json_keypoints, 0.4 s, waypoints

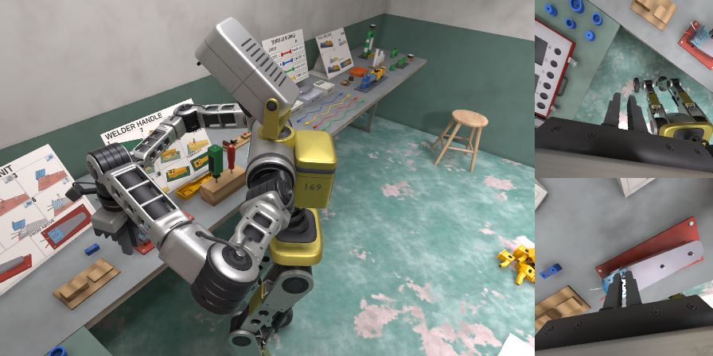R 456 0 71, 0 0 -100, -77 -64 0, 8. L 340 331 317, 0 0 -100, -28 -96 0, 13. Base. Camera 74 830 883, -2 -81 -59, -100 -2 6
{"right": {"points": [455.8, 0.0, 191.4, 466.6, 8.9, 71.4, 445.2, -8.7, 71.4]}, "left": {"points": [340.1, 330.2, 437.4, 335.2, 314.5, 317.4, 344.7, 346.5, 317.5]}, "base": [0.0, 0.0, 0.000]}

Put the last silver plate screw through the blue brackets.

{"right": {"points": [455.9, 0.1, 186.2, 465.6, 8.1, 66.2, 446.3, -7.8, 66.2]}, "left": {"points": [340.1, 330.4, 437.3, 335.3, 314.6, 317.3, 344.7, 346.6, 317.3]}}
